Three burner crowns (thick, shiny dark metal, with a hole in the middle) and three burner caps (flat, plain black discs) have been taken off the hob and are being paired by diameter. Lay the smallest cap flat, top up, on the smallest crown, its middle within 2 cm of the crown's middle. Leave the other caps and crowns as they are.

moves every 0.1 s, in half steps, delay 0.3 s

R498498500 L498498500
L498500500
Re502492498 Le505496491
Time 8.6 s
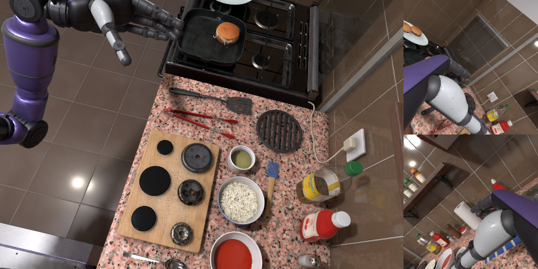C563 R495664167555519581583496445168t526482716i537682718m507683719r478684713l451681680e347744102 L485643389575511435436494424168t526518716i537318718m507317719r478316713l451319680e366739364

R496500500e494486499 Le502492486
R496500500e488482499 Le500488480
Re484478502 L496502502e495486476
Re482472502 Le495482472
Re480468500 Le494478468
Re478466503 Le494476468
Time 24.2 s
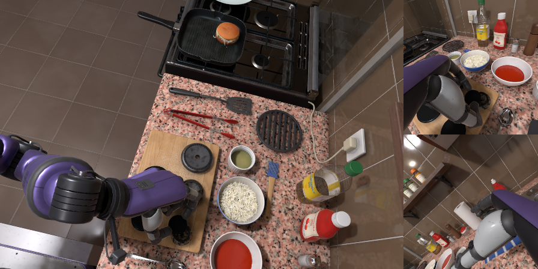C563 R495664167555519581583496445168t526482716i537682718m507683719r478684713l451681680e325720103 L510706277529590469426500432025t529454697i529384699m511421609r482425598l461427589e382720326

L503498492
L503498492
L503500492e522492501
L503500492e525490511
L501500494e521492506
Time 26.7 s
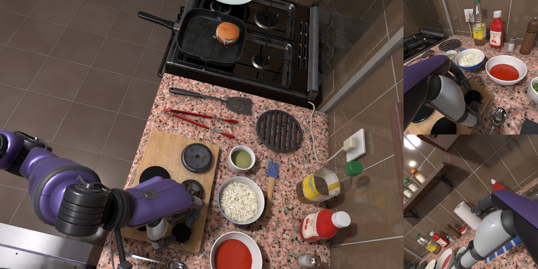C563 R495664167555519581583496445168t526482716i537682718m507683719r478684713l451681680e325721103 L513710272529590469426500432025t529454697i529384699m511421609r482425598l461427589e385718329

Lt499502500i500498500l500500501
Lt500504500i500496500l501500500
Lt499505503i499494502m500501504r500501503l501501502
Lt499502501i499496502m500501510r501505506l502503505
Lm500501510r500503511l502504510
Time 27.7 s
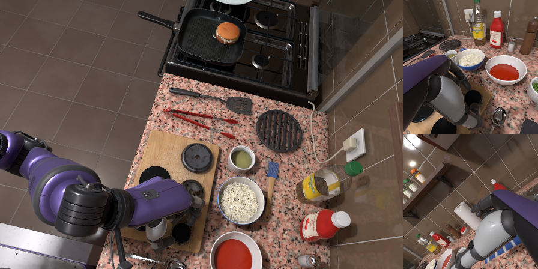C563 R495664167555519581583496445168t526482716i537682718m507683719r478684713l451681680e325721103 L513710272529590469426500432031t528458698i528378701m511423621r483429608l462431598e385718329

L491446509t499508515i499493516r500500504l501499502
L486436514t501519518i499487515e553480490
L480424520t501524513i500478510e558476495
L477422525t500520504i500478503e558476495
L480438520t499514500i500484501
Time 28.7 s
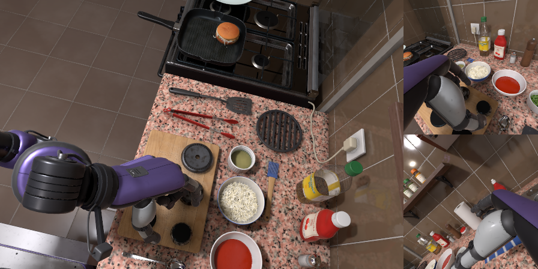C563 R495664167555519581583496445168t526482716i537682718m507683719r478684713l451681680e325721103 L507684278530590468427501432076t527488717i526348719m511424630r483429615l463432604e400713328

L491484507e499498420
Le503496471
L498500500
hold
hold
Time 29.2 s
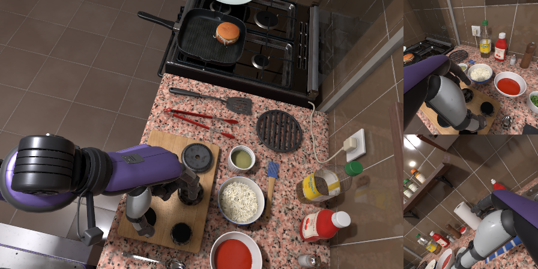C563 R495664166555519581583496445168t526482716i537682718m507683719r478684713l451681680e325721103 L504677281528590467425499433077t527489717i526348719m511424630r483429615l463432604e398715302

hold
hold
hold
hold
hold
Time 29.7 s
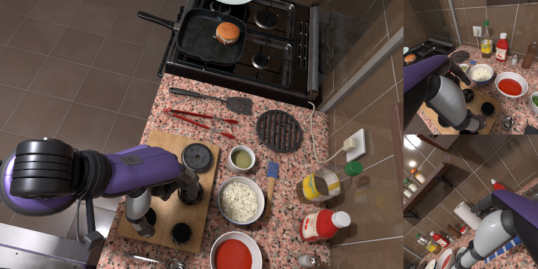C563 R495664167555519581583496445168t526482716i537682718m507683719r478684713l451681680e325721103 L504677282529590469426500432077t527489717i526348719m511424630r483429615l463432604e398715301

hold
hold
hold
hold
hold
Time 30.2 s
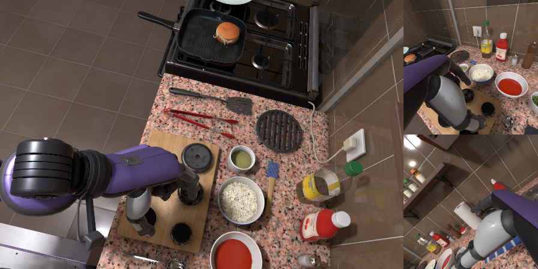C563 R495664167555519581583496445168t526482716i537682718m507683719r478684713l451681680e325721103 L504677282529590469426500432077t527489717i526348719m511424630r483429615l463432604e398715301

hold
hold
hold
hold
hold
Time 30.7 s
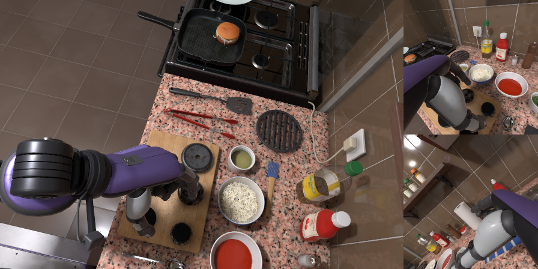C563 R495664167555519581583496445168t526482716i537682718m507683719r478684713l451681680e325721103 L504677282529590469426500432077t527489717i526348719m511424630r483429615l463432604e398715301

done
